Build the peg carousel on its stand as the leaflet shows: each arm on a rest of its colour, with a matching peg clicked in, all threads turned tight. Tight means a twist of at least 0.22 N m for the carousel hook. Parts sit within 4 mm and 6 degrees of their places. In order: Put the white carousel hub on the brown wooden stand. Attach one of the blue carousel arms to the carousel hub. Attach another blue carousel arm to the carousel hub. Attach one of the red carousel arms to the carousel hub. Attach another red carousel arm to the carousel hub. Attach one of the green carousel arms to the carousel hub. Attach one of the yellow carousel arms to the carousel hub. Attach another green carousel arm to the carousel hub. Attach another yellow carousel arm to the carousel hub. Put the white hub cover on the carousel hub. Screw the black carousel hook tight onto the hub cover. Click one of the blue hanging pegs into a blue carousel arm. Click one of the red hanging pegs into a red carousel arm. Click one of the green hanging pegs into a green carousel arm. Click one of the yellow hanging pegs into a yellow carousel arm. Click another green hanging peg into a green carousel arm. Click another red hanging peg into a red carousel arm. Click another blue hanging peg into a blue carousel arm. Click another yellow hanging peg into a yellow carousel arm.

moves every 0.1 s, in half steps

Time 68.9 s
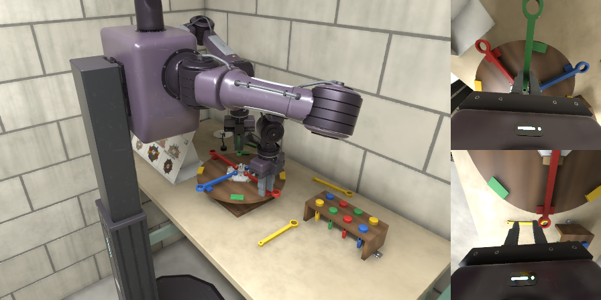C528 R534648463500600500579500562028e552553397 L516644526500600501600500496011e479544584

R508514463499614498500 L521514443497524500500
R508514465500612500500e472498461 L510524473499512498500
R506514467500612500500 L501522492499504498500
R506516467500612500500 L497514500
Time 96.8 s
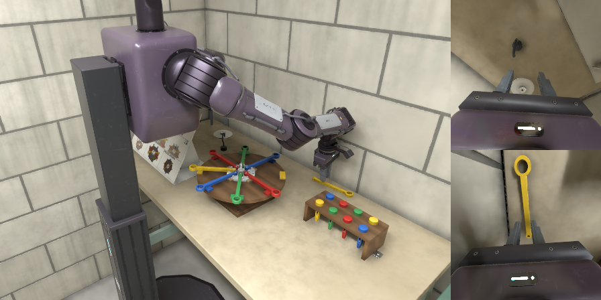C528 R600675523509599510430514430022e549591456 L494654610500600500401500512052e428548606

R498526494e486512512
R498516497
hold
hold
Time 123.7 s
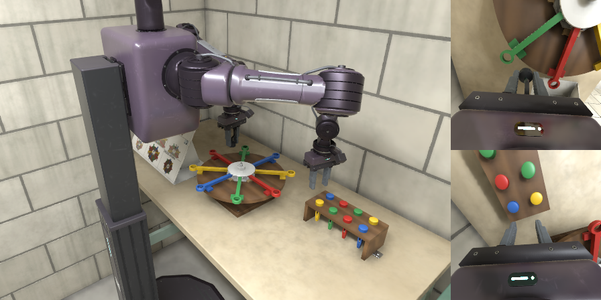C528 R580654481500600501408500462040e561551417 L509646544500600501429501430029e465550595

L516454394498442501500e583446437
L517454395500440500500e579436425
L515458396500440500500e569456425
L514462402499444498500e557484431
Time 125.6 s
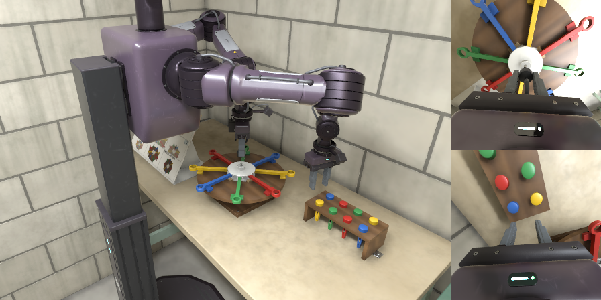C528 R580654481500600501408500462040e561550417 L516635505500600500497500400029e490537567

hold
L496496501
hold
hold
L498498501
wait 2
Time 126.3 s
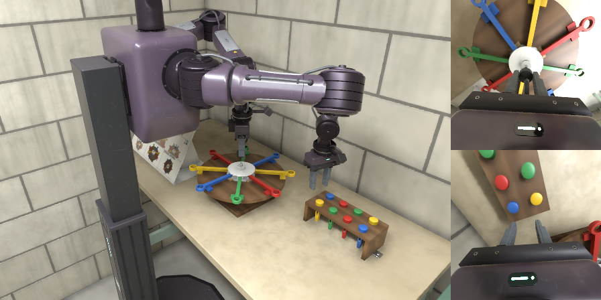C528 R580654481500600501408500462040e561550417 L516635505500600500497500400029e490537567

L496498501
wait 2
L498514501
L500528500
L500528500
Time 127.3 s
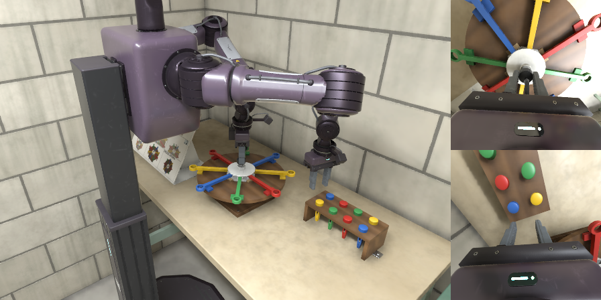C528 R580654481500600501408500462040e561550417 L517643505500600500497500400029e492542567

L498508501
L498504501
hold
hold
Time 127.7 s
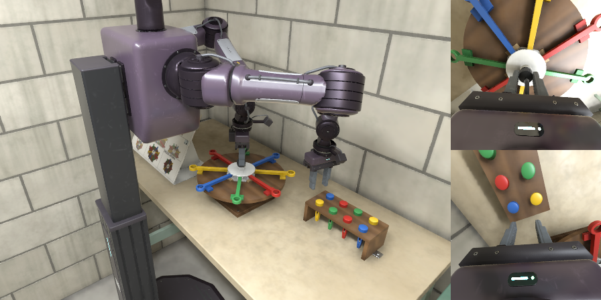C528 R580654480500600501408500462040e561550417 L517644505500600500497500400029e492543566

L497500500500536500500e503486490
L497500500500574500500
L497500500500596500500
L497500500500606500500e503470483
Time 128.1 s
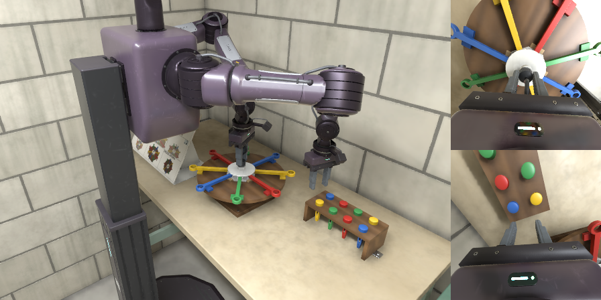C528 R580654481500600501408500461040e561550417 L517644505500600500444500417029e492539564

L497500500500612500500
L496500501500614500500e501462480
L496500501500614500500
L496500501500614500500
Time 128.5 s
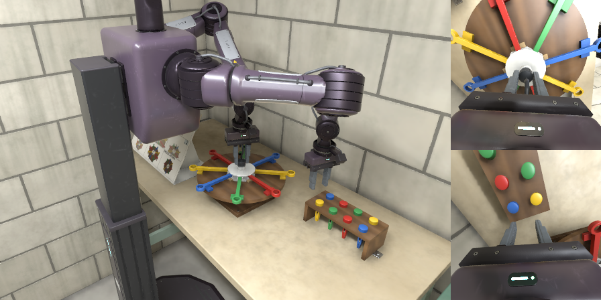C528 R580654480500600501408500462040e561551417 L516644505500600500401500488029e492531560

L496500501500614500500e500466473
L496500501500614500500
L497500502500612500500
L497500502500612500500e500486486
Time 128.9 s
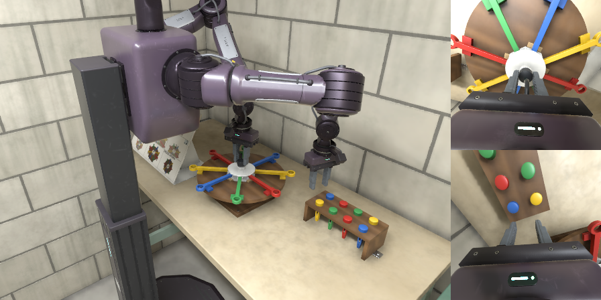C528 R580654480500600501408500462040e561550417 L516644505500600500426500567029e492524554

L497500502500612500500e501498494
L497500502500614500500e500498497
L498500501500614500500e502504499
L498500501500612500500e502502499
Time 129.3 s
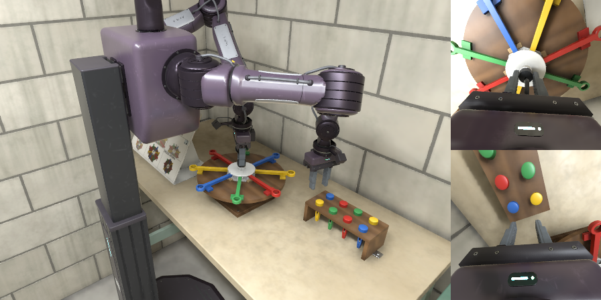C528 R580654481500600501408500461040e561551417 L516644505500600500501500600029e492523554

L498500501500612500500e502500499
L498500501500614500500e502506503
L498500501500612500500e502510506
L498500501500612500500e502502499
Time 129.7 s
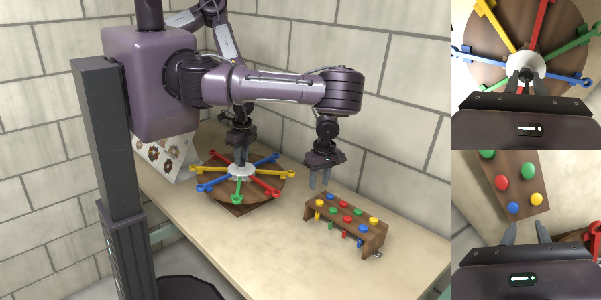C528 R580654481500600501408500462040e561550417 L516644505500600500576500565029e492523554

L497500500500614500500e502502499
L497500500500614500500e502502499
L499500498500612500500e502502499
L499500498500612500500e502504499
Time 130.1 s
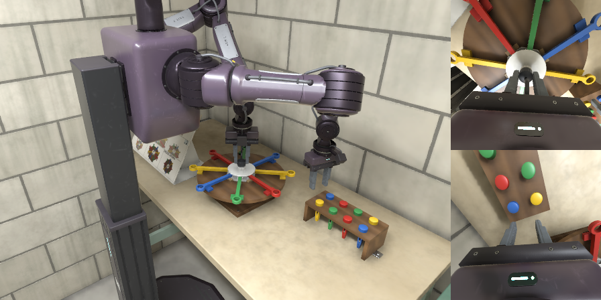C528 R580654481500600501408500461040e561550417 L516644505500600500599500485029e492522553

L497500500500614500500e502502499
L497500500500612500500e501504502
L497500500500602500500
L497500500500584500500
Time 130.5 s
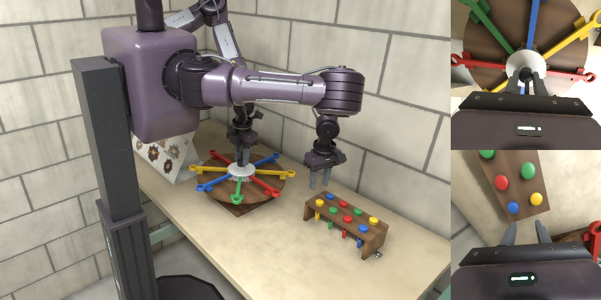C528 R580654481500600501408500462040e561551417 L517645505500600500559500419029e492522553

L496500498500550500500
hold
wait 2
L497500500500500500527
hold
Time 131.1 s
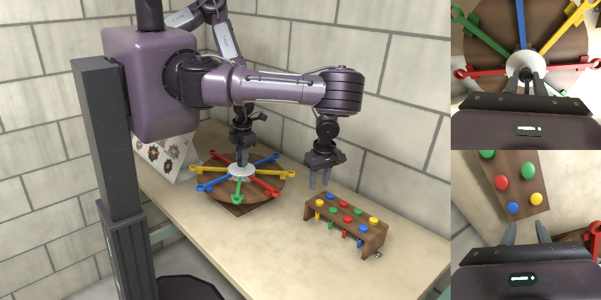C528 R580654481500600501408500461040e561551417 L517645505500600500546500411029e492520551

hold
hold
hold
hold
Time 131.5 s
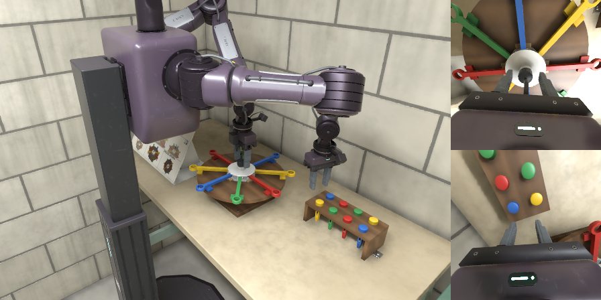C528 R580654480500600501408500462040e561551417 L517645505500600500547500412056e492520550

L496496501
hold
L496496501500480500500
L496498501500446500500
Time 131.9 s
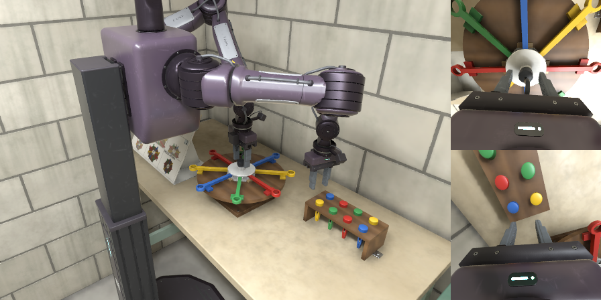C528 R580654480500600501408500462040e561551417 L516645505500600500557501418056e492521551

L497498500499416498500
L498498501499396498500
L497498502500386500500
L496496501500386500500
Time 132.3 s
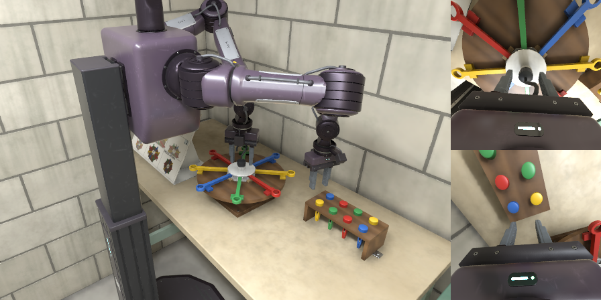C528 R580654481500600501408500461040e561551417 L516645505500600500598500482056e492528558

L497496500500386500500
L497498500500384500500
L497498500500384500500
L497498500500386500500
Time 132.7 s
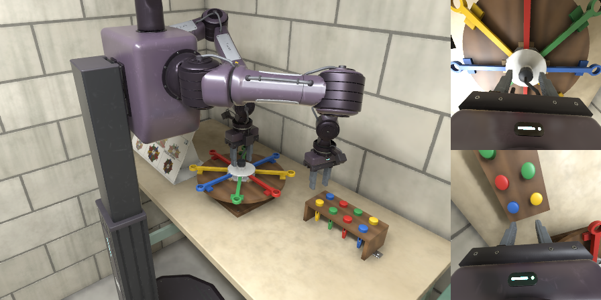C528 R580654480500600501408500462040e561551417 L517645505500600500577500564056e492536563

L497498500500386500500
L496498501500386500500e498528514
L497498502502384499500
L497496500502384499500
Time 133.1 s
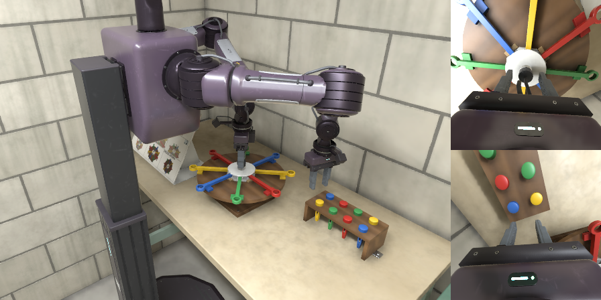C528 R580654481500600501408500462040e561551417 L516645505500600500500500600056e492543567

L497498500500386500500
L497498502500386500500e500510500
L496498501500386500500
L497496500500384500500e500498497
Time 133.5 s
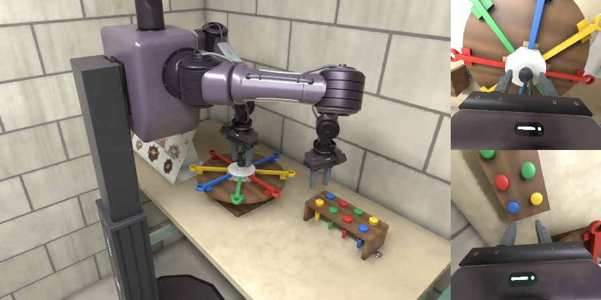C528 R580654481500600501408500462040e561550417 L516645505500600500423500564056e491548568

L497498500500384500500e500498500
L497496500500386500500e500494497
L496496501500386500500e500504500
L498496501500386500500e503494493
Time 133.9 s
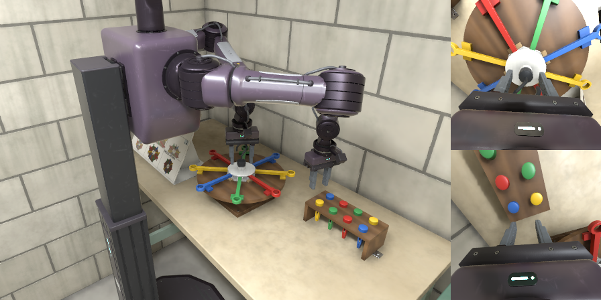C528 R580654480500600501408500462040e561551417 L516645505500600500402500483056e491547568

L497500502500386500500
L496498501500384500500e500502500
L497496500500384500500e500500503
L497496500500386500500
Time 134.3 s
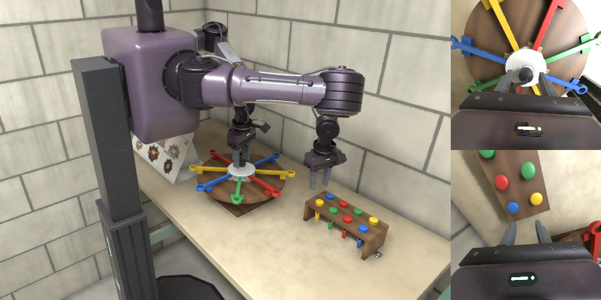C528 R580654480500600501408500461040e561551417 L516645505500600500450500413056e491547568

L496498501500392500500e497520507
Re503500505 L497498502500406500500e502496499
L498498501500434500460
L497498500500468500460
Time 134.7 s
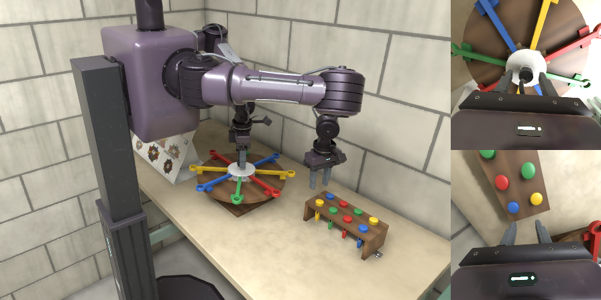C528 R580654481500600501408500462040e561551417 L516645505500600500508500400056e491549568

L497498500500490500460
L497496500
L497496500499500498460
L496496501499500498463
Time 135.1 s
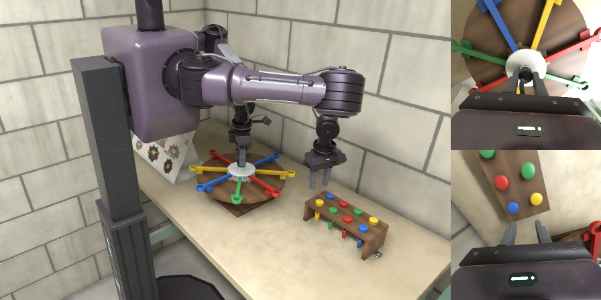C528 R580654481500600501408500462040e561551417 L516645505500600500511500401029e491549568

L497496500500500500500
hold
hold
hold
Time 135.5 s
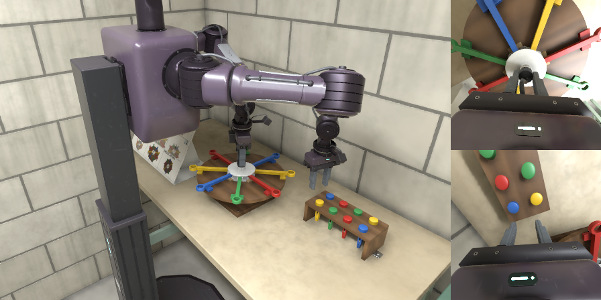C528 R580654481500600501408500461040e561551417 L516645505500600500511500401029e491549568

L497498500500536500500e502486499
L497498500500574500500
L497498500500598500500e503470493
L497498500500610500500
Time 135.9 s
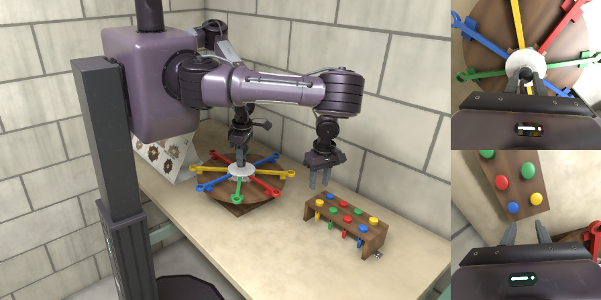C528 R580654481500600501408500462040e561551417 L516645505500600500454500411029e492545567

L497498500500614500500
L497498500500614500500e504466485
L497498500500614500500
L497498500500616500500e502460482
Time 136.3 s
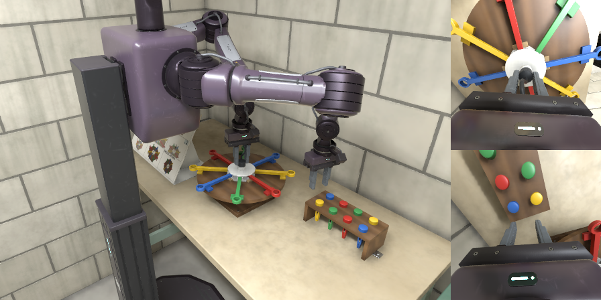C528 R580654481500600501408500462040e561551417 L516645505500600500403500477029e492538564

L497498500500616500500
L497498500500614500500
L497498500500614500500e502466474
L497498500500616500500
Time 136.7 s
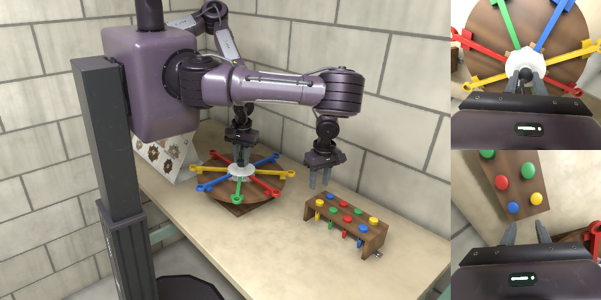C528 R580654481500600501408500462040e561551417 L516645505500600500420500560029e493530559

L497498500500616500500
L497498500500614500500e498466470
L498498501500614500500e499480481
L498498501500616500500e502500499
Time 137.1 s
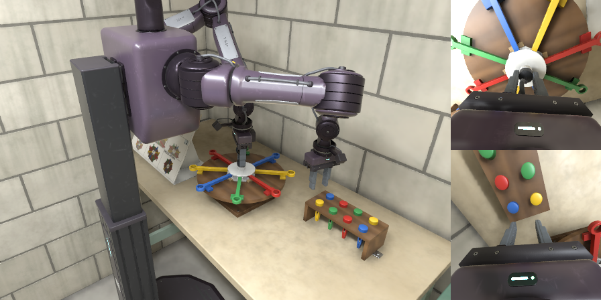C528 R580654480500600501408500462040e561551417 L516645505500600500495500600029e492523553

L498498501500614500500e501504502
L498498501500614500500e501504502
L497498500500616500500e501506504
L497498500500616500500e500498497
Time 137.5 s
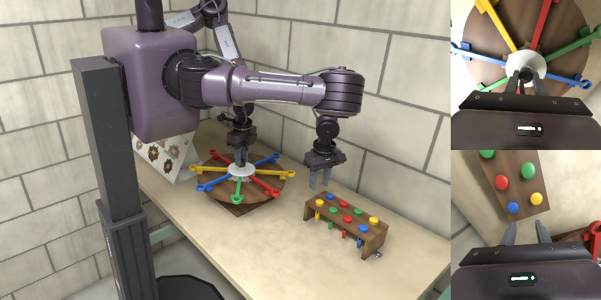C528 R580654481500600501408500461040e561551417 L516645505500600500574500568029e492524554

L497498500500614500500e500498497
L497498500500614500500e502504503
L497498500500616500500e501502502
L497498500500616500500e501502502
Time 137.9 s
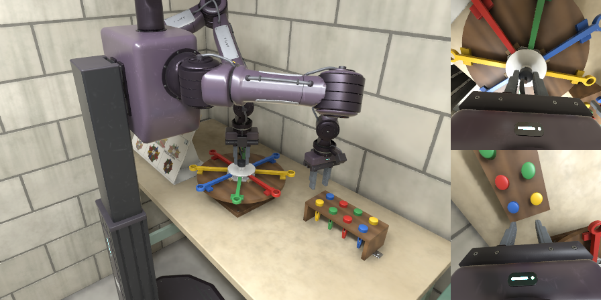C528 R580654481500600501408500462040e561551417 L516645505500600500599500487029e492523553

L497498500500616500500e501506504
L497498500500612500500e500498497
L497498500500600500500
L497498500500582500527
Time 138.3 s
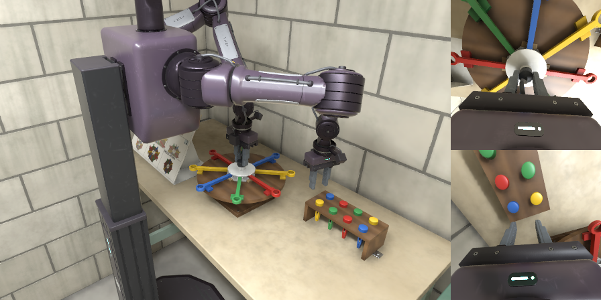C528 R580654481500600501408500461040e561551417 L516645505500600500560500420029e492522552

L497498500500550500500
L497498500500520500500
L497498500500506500500
hold
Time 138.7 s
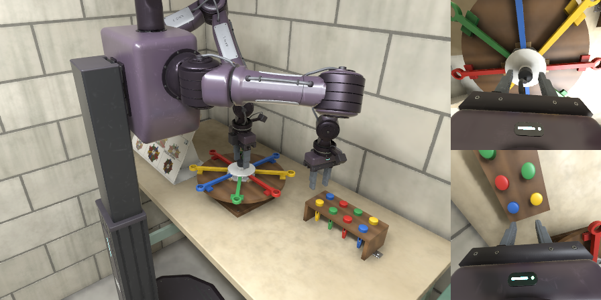C528 R580654480500600501408500462040e561551417 L516645505500600500546500411056e492520550

L497496502
hold
hold
hold
L497498500500464500500
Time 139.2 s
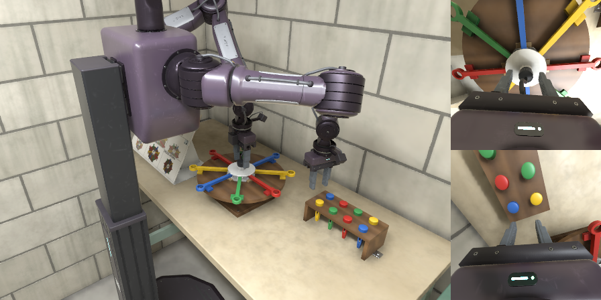C528 R580654481500600501408500462040e561551417 L516645505500600500547500412056e492520550

L497498500500426500500
L498498501499402498500
L497496502499390498500
L497496502500386500500
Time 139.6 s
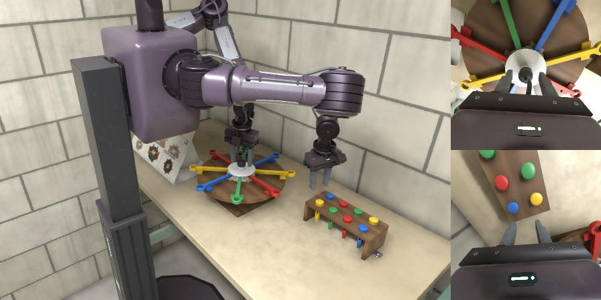C528 R580654481500600501408500462040e561551417 L516645505500600500592500461056e492526557

L497498500500386500500
L497498500500386500500
L497498500500386500500
L497498500500386500500e500534517
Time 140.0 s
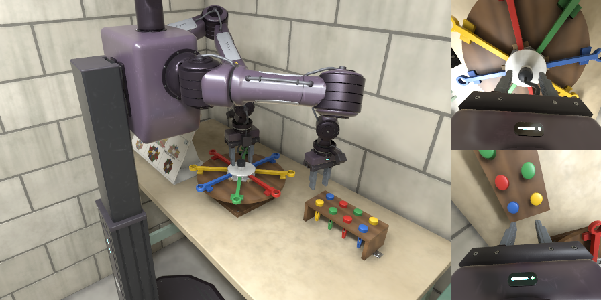C528 R580654480500600501408500462040e561551417 L516645505500600500589500546056e492535562

L496498501500386500500
L496498501500386500500
L497498502500386500500
L498496501502384499500
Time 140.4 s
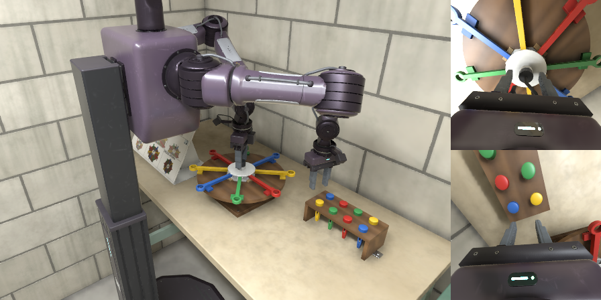C528 R580654481500600501408500462040e561551417 L516645505500600500523501597056e492543566

L497496500502386499500
L497498500500386500500e497524510
L497498500500386500500e500502503
L497496500500386500500
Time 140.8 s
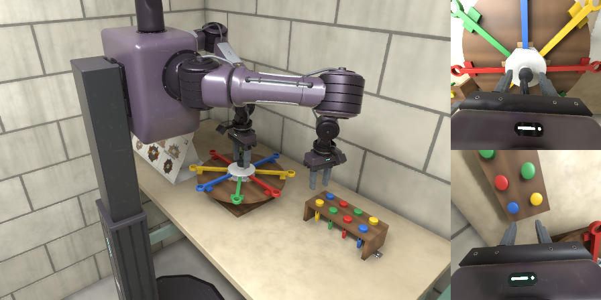C528 R580654480500600500408500461040e561552416 L516645505500600500440500580056e491547568

L497496500500388500500e502496499
L496500501500400500500
Re503498505 L497498502500418500460e500506500
L496498501500450500460
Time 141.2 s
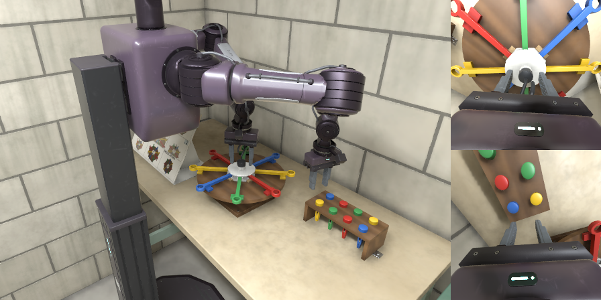C528 R580654480500600501408500461040e561550417 L516645505500600500402500517056e491548568

L497496500500480500460e502490496
hold
L498498501500500500460
L498498501500500500463
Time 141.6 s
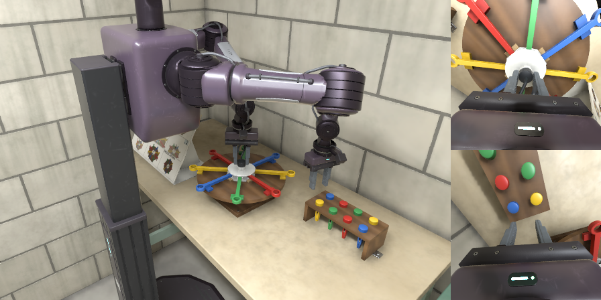C528 R580654480500600501408500462040e561550417 L516645505500600500400500509029e492547568

hold
hold
hold
L496496501500536500500
L496496501500576500500
